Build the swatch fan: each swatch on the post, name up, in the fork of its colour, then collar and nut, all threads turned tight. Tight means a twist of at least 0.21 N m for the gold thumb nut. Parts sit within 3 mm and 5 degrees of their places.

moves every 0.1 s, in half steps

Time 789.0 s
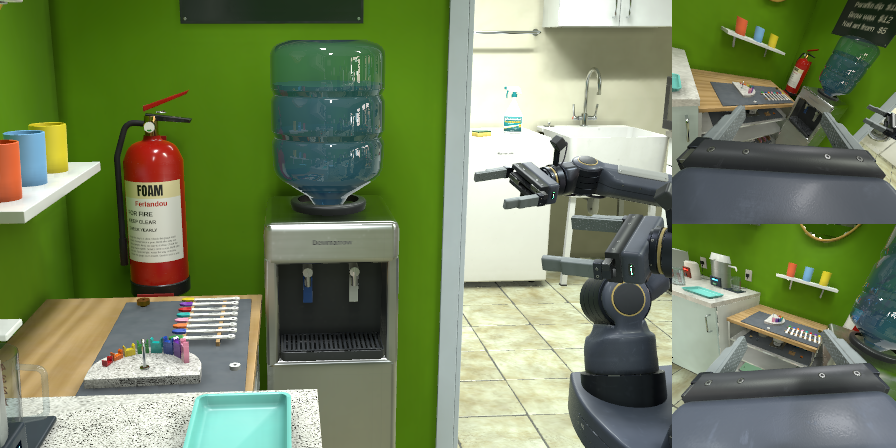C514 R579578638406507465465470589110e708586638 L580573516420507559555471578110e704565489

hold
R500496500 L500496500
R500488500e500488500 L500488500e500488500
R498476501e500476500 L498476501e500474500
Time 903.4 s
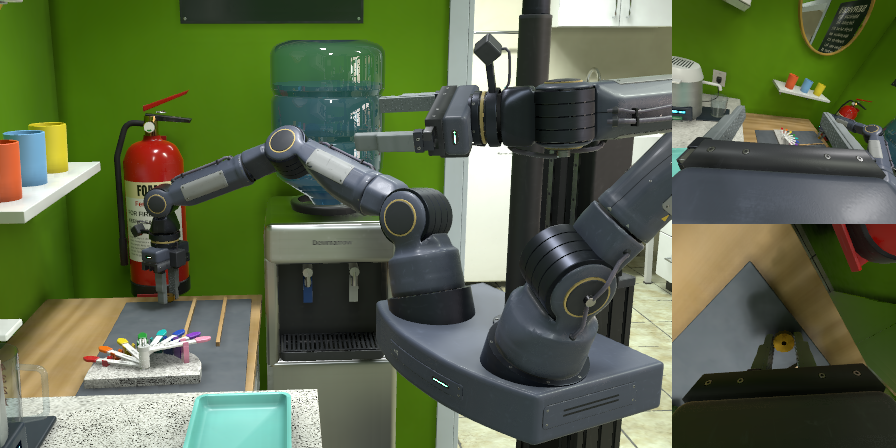C514 R403648663500600500547500588028e475559654 L510527490406507532529471591110e637520502

R508424443500506500500
R511430419500514500500
R512444403500522500500
R513458393500526500500
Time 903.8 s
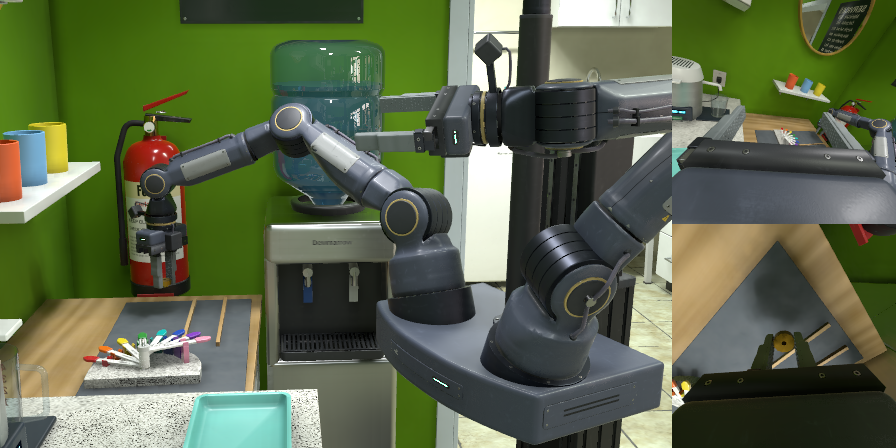C514 R404633648500600500555500583028e478547649 L510527490406507532529471591110e637520502

R515466393500526500500
R515472391498526500500e498468468
R515476387498526500500e494476466
R513480391500526498500
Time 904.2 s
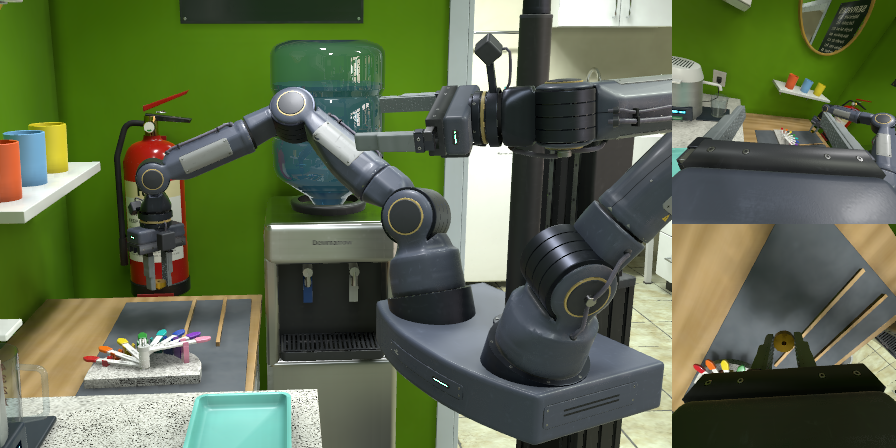C514 R407627625500600500570500571028e478539642 L510527490406507532529471591110e637520502

R513482389500526500500
R515486389500526500500
R515490389500526500500
R515492387498526500500
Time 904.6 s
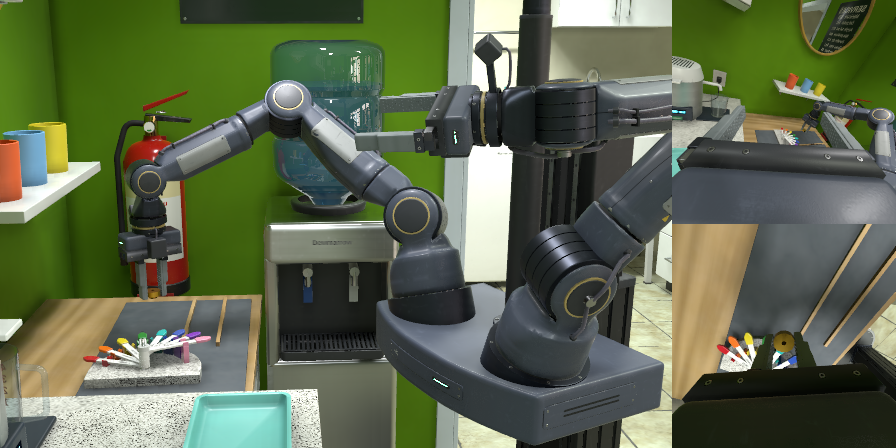C514 R409625604500600500581500559028e475536632 L510527490406507532529471591110e637520502

R515494391498526500500
R515496387500524500500
R515500389500522500500
R512504405500514500500
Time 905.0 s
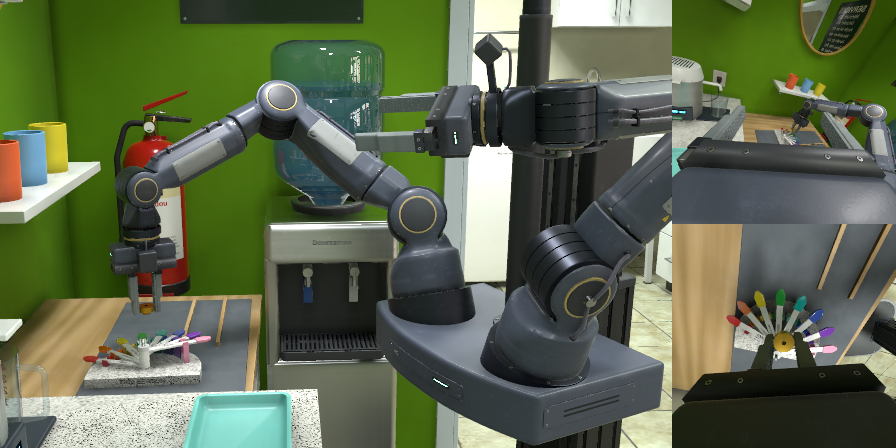C514 R412624578500600500591500542028e471535620 L510527489406507532529471591110e637520502

R509504423500508500500
R509506447
R506508470
R503506488
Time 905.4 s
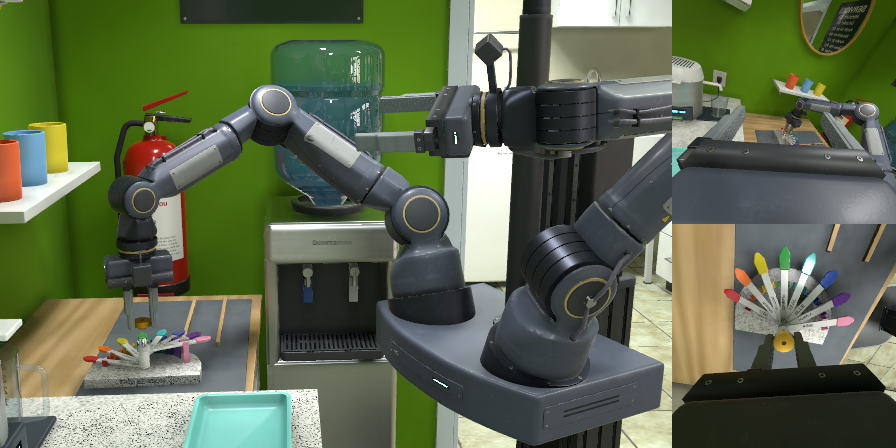C514 R414626566500600500592500538028e468537613 L510527489406507532529471591110e637520502

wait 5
R502498502
hold
hold
hold
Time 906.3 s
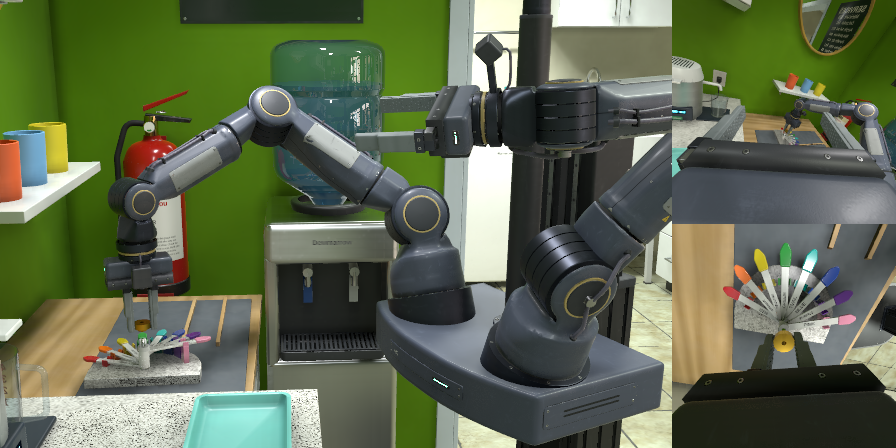C514 R414626565500600500592500538028e468537613 L510527489406507532529471591110e637520502

R500508502e494510506
R500518502
R502520502
R502514500
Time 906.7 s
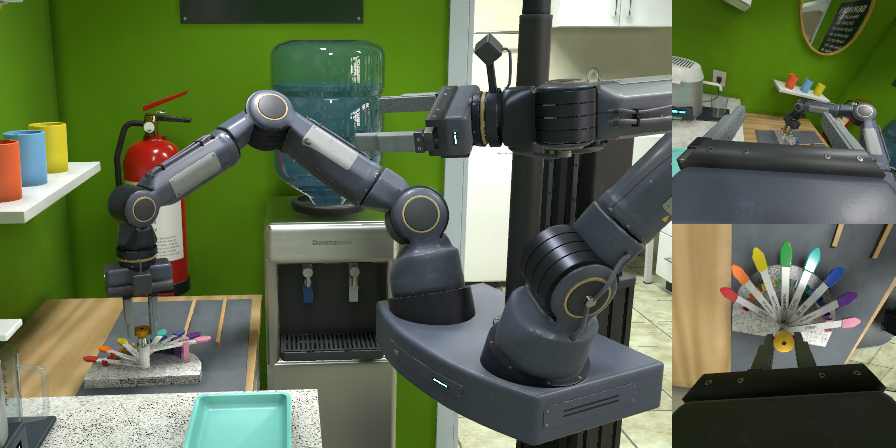C514 R414630565500600500592500538028e467539613 L510527489406507532529471591110e637520502

R502508500
R502504500
R502502500
R502502500
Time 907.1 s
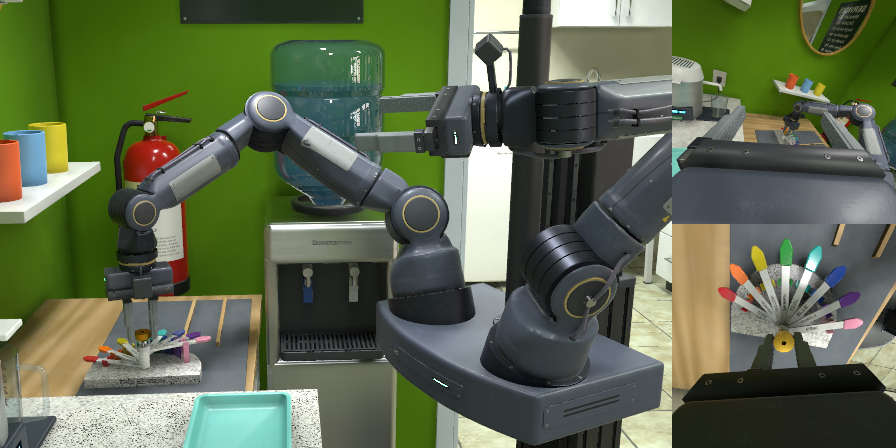C514 R414631565500600500592500538028e466540613 L510527489406507532529471591110e637520502

hold
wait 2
R502502502
R502506502
R502508502
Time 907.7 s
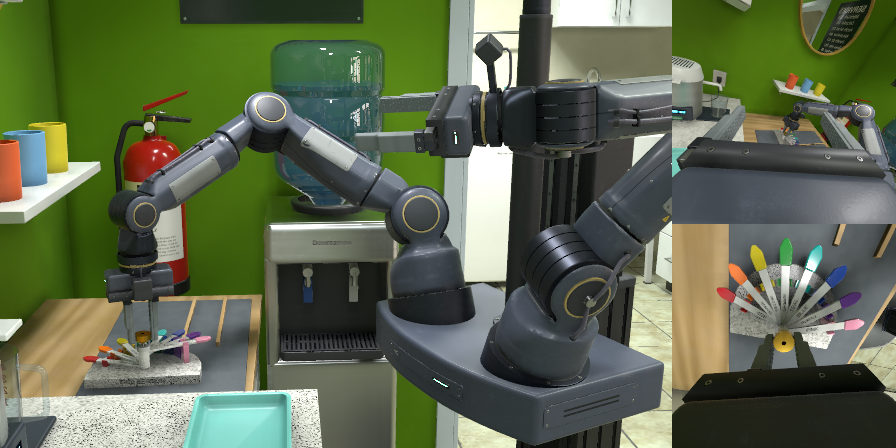C514 R414632565500600500592500538028e466540613 L510527489406507532529471591110e637520502

R500506500
hold
hold
R502502500500546500500
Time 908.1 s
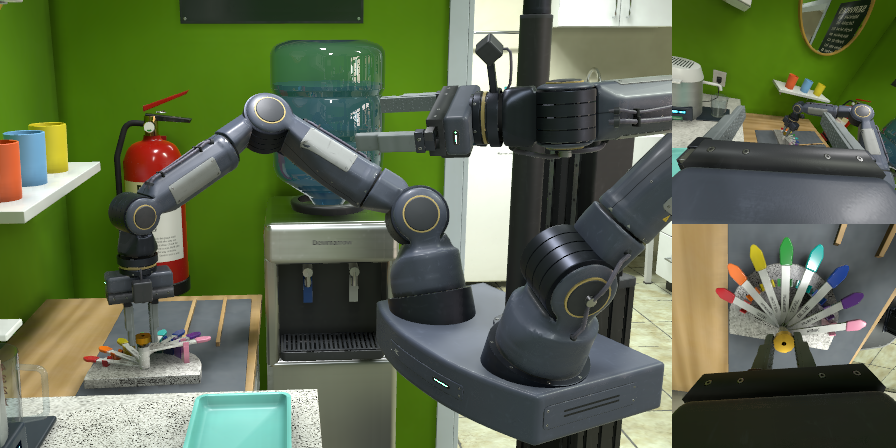C514 R414633565500600500592500538027e466541613 L510527490406507532529471591110e637520502

R502502500500592500500
R502502500500614500500
R500502500500612500500
R500502500500614500500
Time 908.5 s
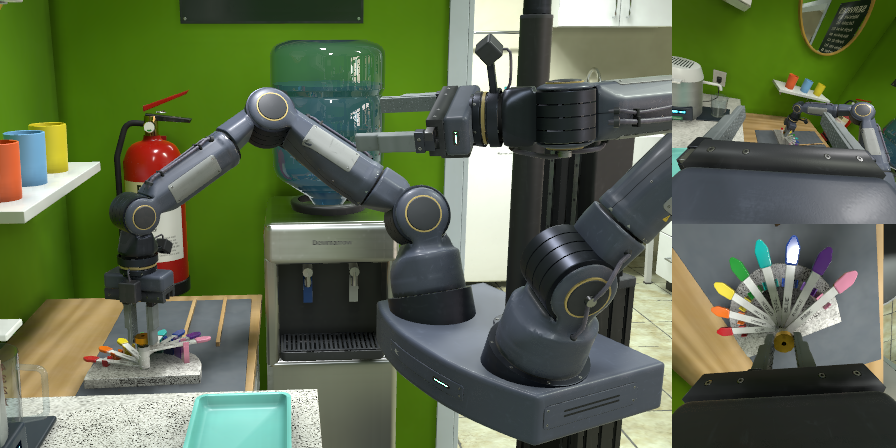C514 R414633565500600500598500478027e467538609 L510527489406507532529471591110e637520502

R500502500500614500500
R500502500500616500500
R500502500500616500500e507490480
R500502500500614500500
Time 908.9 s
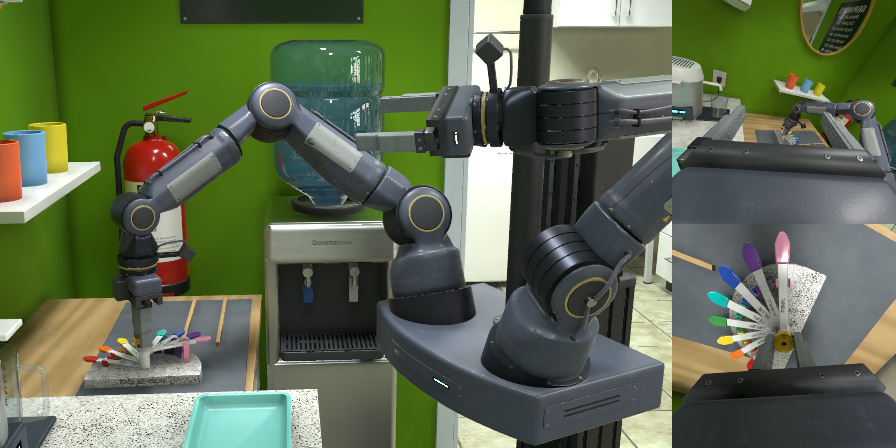C514 R414633565500600500551500414027e469535604 L510527489406507532529471591110e637520502

R500502502500614500500
R500502502500612500500
R500502502500614500500
R500502502500614500500
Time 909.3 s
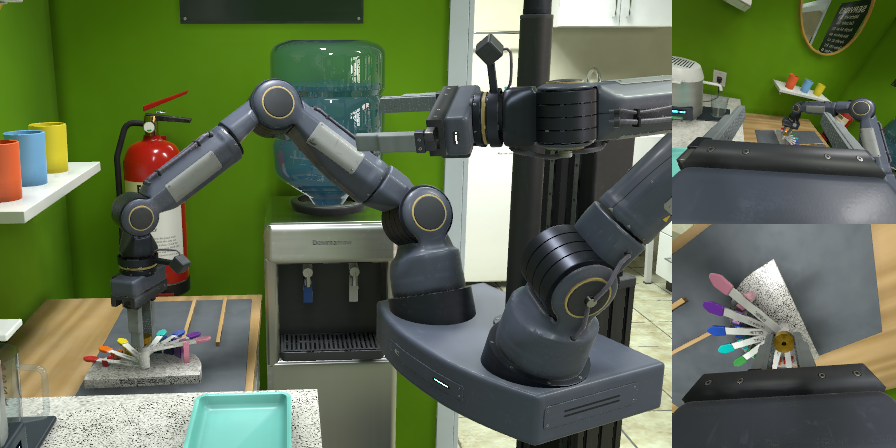C514 R414633565500600500472500404027e471532599 L510527489406507532529471591110e637520502

R500502502500614500500
R500502502500614500500
R500502502500614500500e506496474
R500502502500614500500
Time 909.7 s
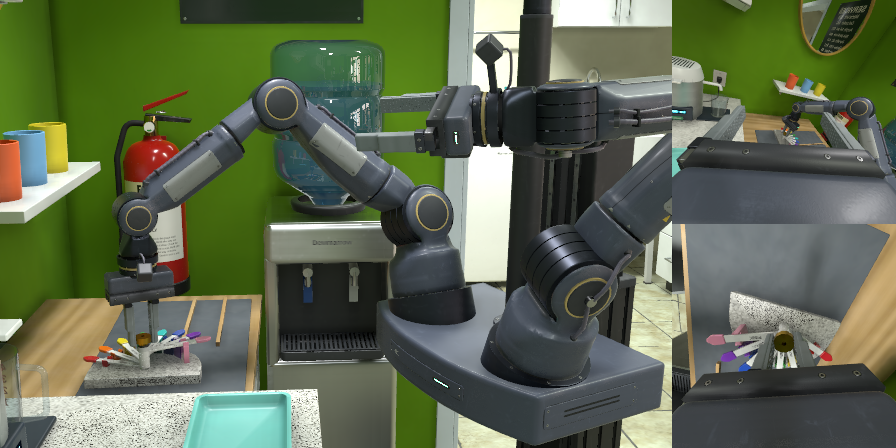C514 R414633565500600500407500464027e473531593 L510527489406507532529471591110e637520502

R500502504500614500500
R500502504502616500500
R500502504502610500500
R500502502500570500500
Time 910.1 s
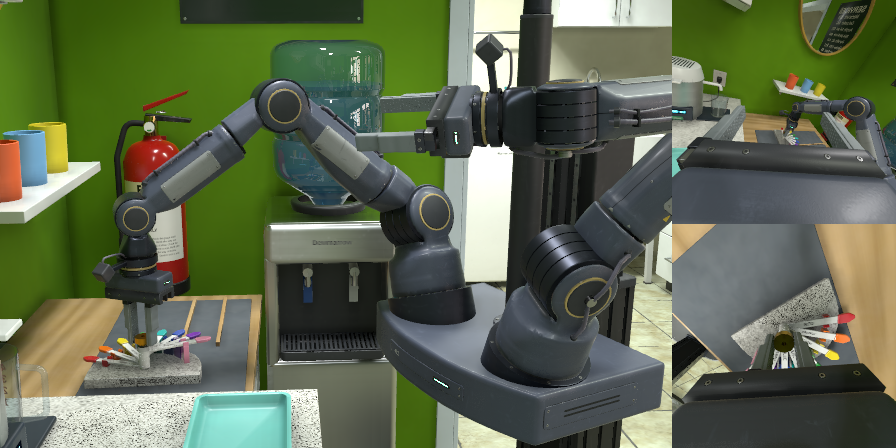C514 R414633565500600500409500541027e475530586 L510527489406507532529471591110e637520502

R500500502500528500500
hold
hold
R502502504500502500510
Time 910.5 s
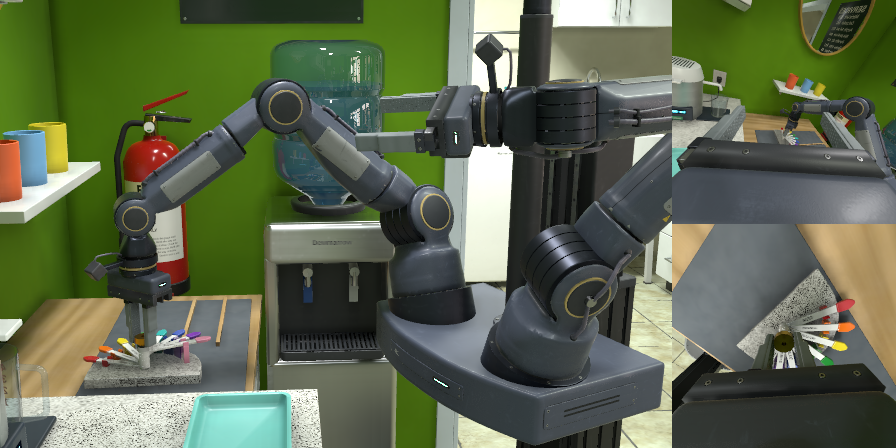C514 R414633565500600500415500552027e475530585 L510527489406507532529471591110e637520502

hold
hold
hold
R502498500500492500500
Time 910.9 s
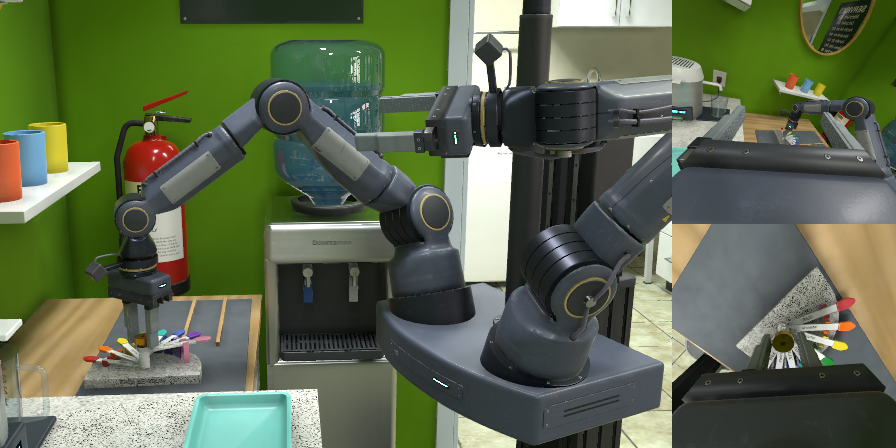C514 R414633566500600500415500552037e475530585 L510527489406507532529471591110e637520502

R502496500500456500500
R500498500500416500500
R500498502500394500500e490504535
R500498502500394502500
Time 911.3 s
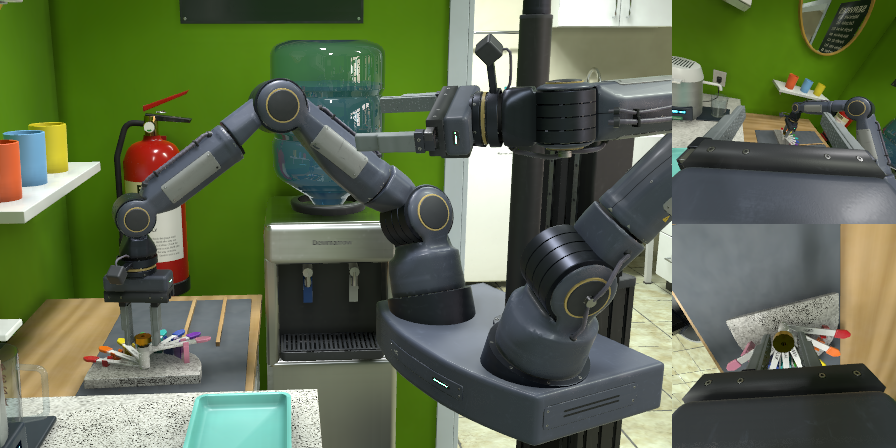C514 R414633565500600500400500504037e474531589 L510527489406507532529471591110e637520502

R502496502500394500500
R502498500500392500500
R500498500500392500500
R502498500500392500500
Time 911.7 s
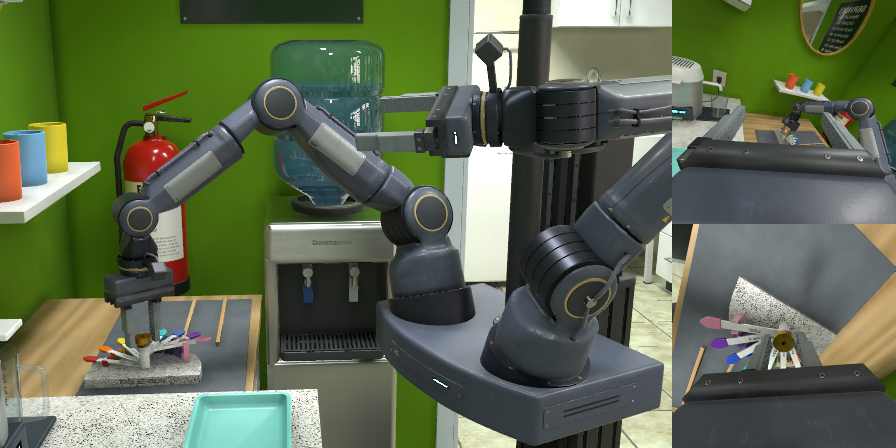C514 R414633565500600501426500433037e472531595 L510527489406507532529471591110e637520502

R502498500500392500500
R502498500500390500500
R502498502500392500500e488512533
R502498502500394500500
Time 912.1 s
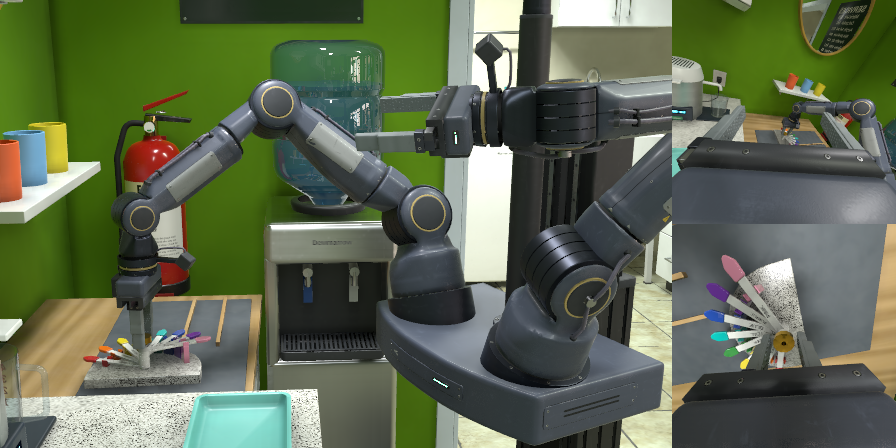C514 R414633565499600500504500400037e470533601 L510527489406507532529471591110e637520502

R500500502500392500500
R502500500500392500500
R502498500500392500500
R502498500500390500500
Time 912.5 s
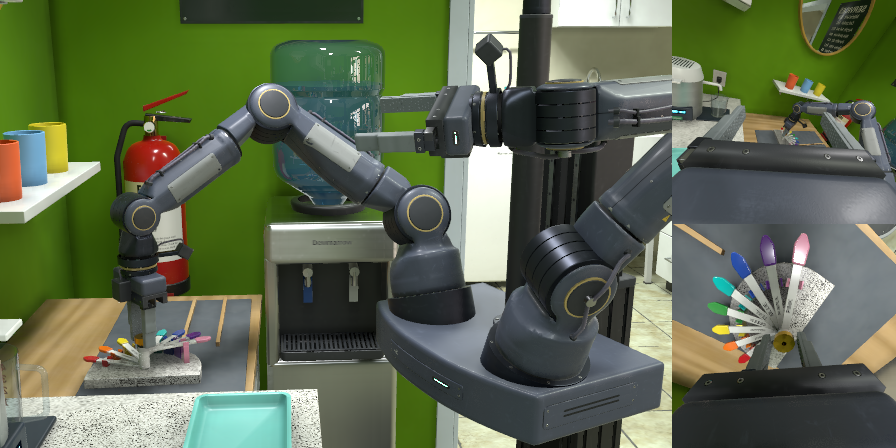C514 R414633565500600500573500432037e469536606 L510527489406507532529471591110e637520502

R500498500500390500500
R502500502500390500500
R502500502500394500500
R502500500500394500500
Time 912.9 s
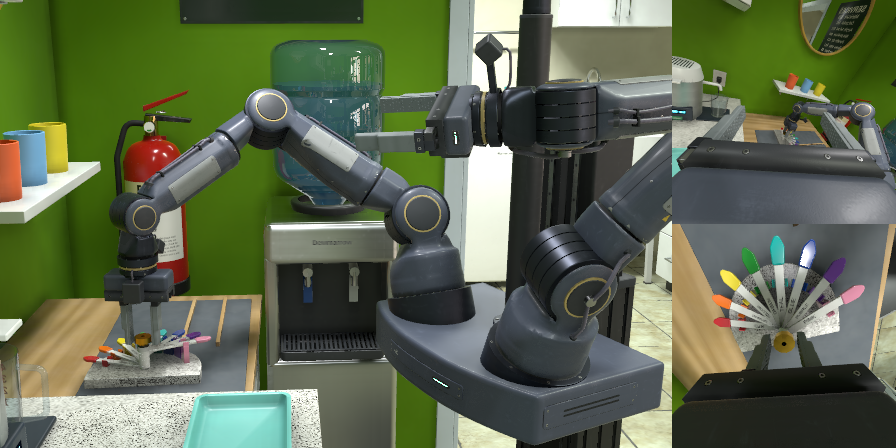C514 R414633565500600500600500504037e467539611 L510527489406507532529471591110e637520502

R502498500500392500500e491520523
R502498500500390500500
R502498502500392500500
R502498500500390500500
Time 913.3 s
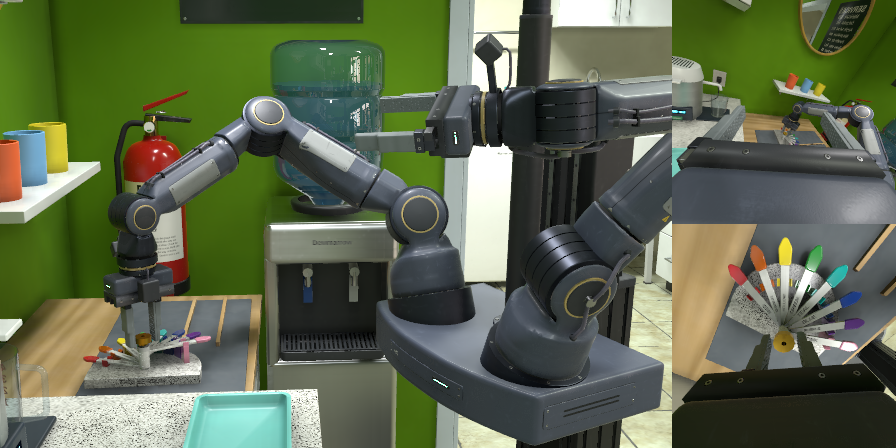C514 R414633565501600500568500574037e465542615 L510527490406507532529471591110e637520502

R502498502500392500500
R500498500500390500500
R500500500498392500500
R502500500498398500500e493522518
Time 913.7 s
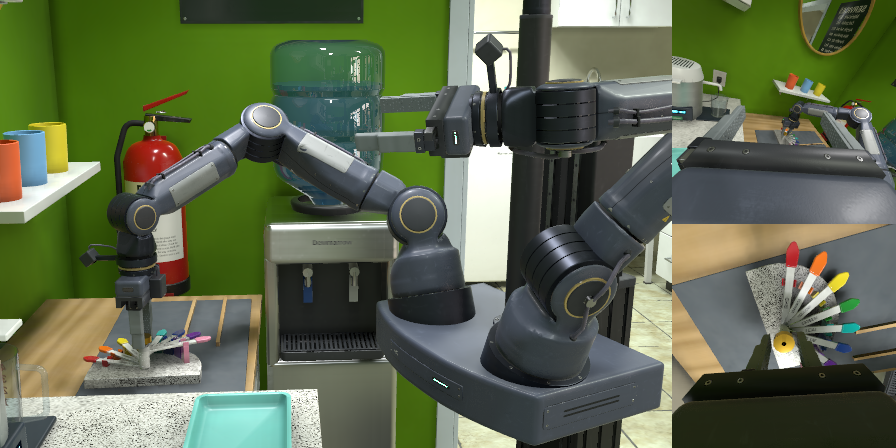C514 R413633565501600500505500600037e464546618 L510527489406507532529471591110e637520502

R502498502500436502500
hold
R502498500500496500500
hold
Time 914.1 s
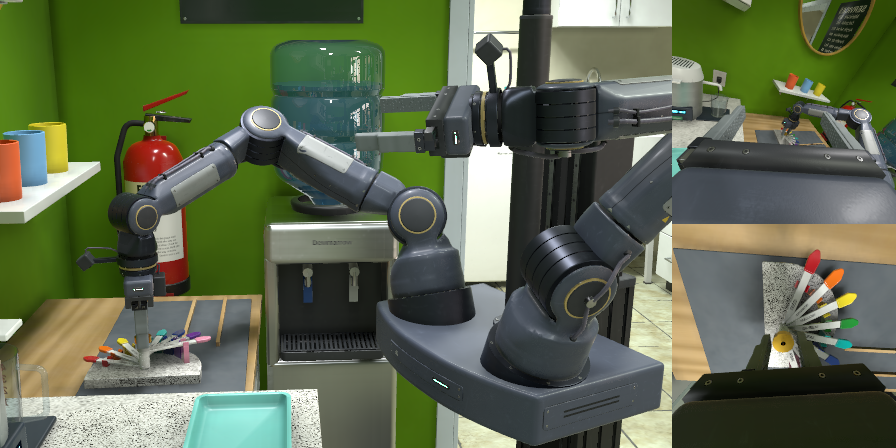C514 R414633565500600500476500597037e464547619 L510527489406507532529471591110e637520502

R502498500500500500463
R502498500
hold
hold
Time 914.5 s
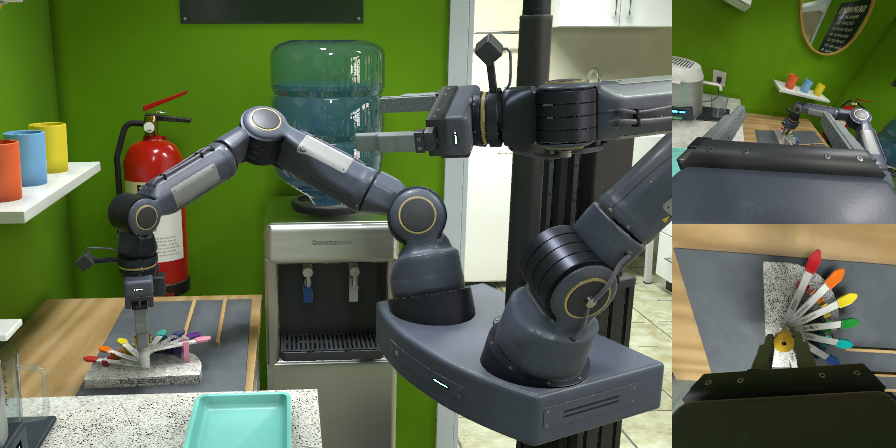C514 R414633565500600500476500597027e464547619 L510527489406507532529471591110e637520502

hold
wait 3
R502498502500544500500
R502500502500590500500
R502500502500608500500
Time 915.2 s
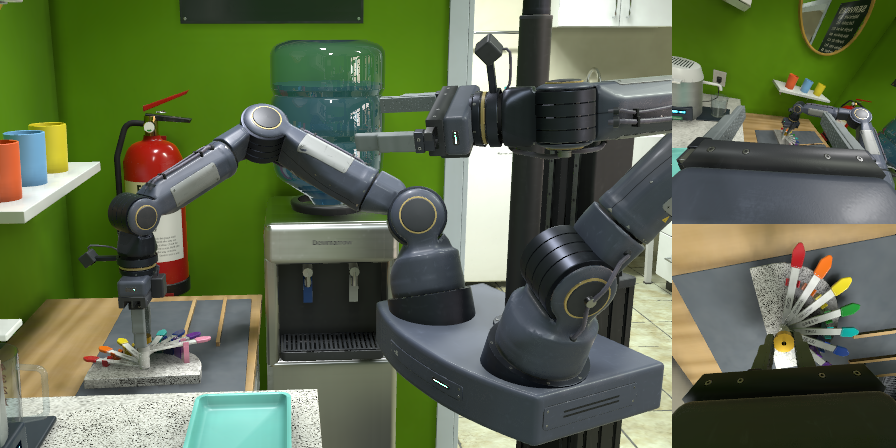C514 R414633565500600500508500600027e464546618 L510527489406507532529471591110e637520502

R502498502500608500500
R502500502500610500500e503488488
R502500502500608500500
R502500502500608500500
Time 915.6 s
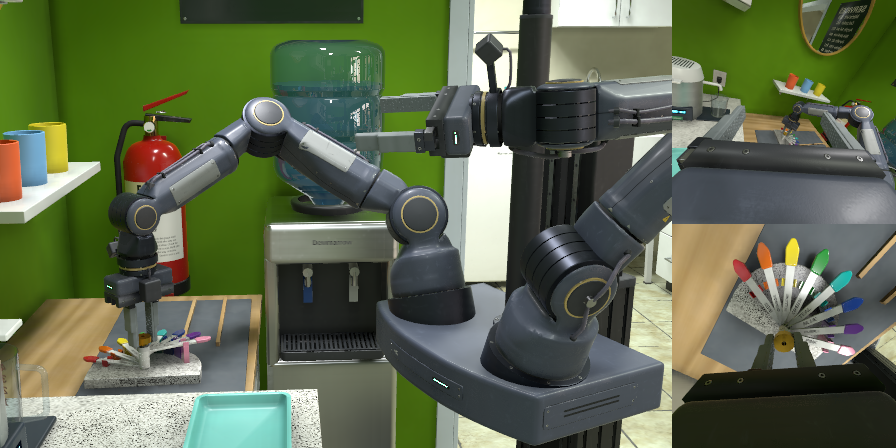C514 R414633565500600500575500566027e465542615 L510527489406507532529471591110e637520502

R502500502500610500500
R500500502500610500500
R500500502500612500500
R500500502500610500500
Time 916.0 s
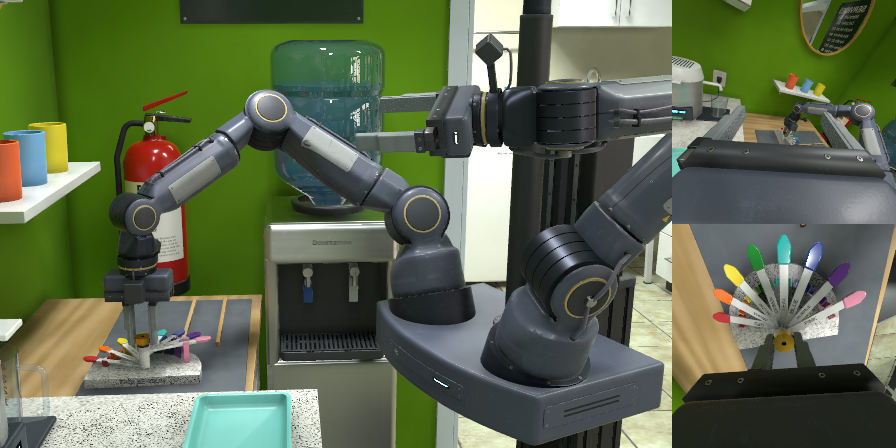C514 R414633565500600500600500492027e467539611 L510527489406507532529471591110e637520502

R500500502500610500500
R500500502500610500500
R500498502500610500500e507490482
R500498502500608500500
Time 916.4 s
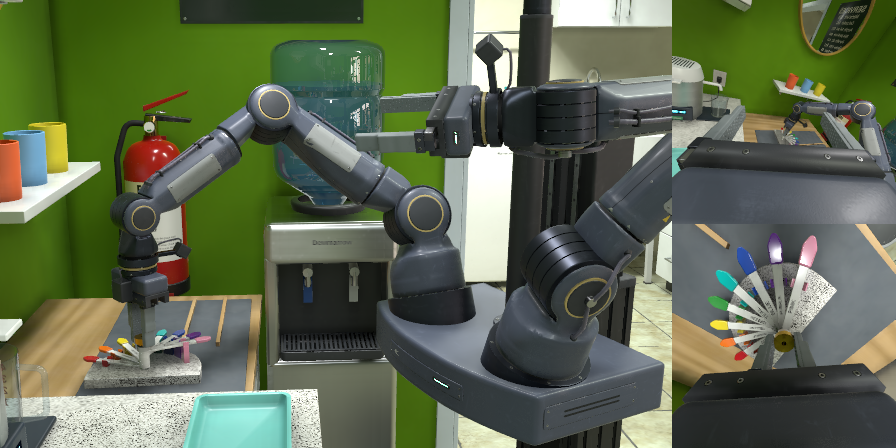C514 R414633565500600500565500424027e469536606 L510528489406507532529471591110e637520502

R500500502500610500500
R500500502500610500500
R500500502500608500500
R500500502500608500500
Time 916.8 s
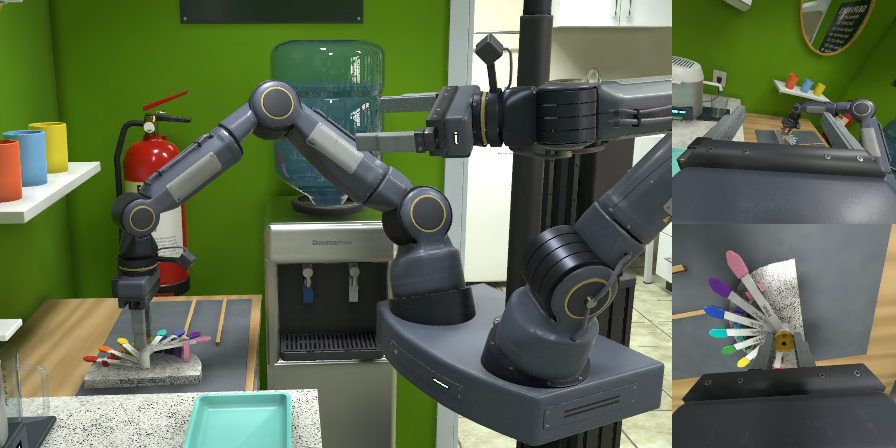C514 R414633565500600500491500400027e470533601 L510527489406507532529471591110e637520502

R500498502500610500500
R500498502500610500500
R500500502500610500500e507494478
R500500502500610500500
